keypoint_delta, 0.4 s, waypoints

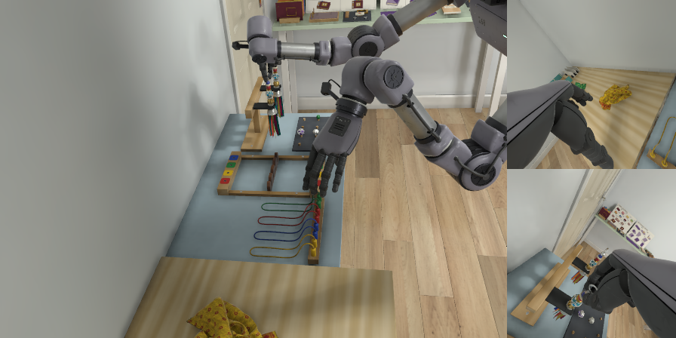R -32 660 1464, -1 100 0, 19 0 98, 7, tips 15 35 124, 21 56 126, 5 57 125, -12 43 56, -28 40 51. L 87 605 809, -9 100 -1, 61 7 79, 96, tips 15 12 123, 26 -105 124, 5 -106 125, -16 -106 122, -40 -102 103. Base. Camera 934, -7 58 81, 99 11 0

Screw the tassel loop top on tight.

R504500502501500493499500506t500496500i500505500m500505500r500500500l500499501 L500500500 B500500500
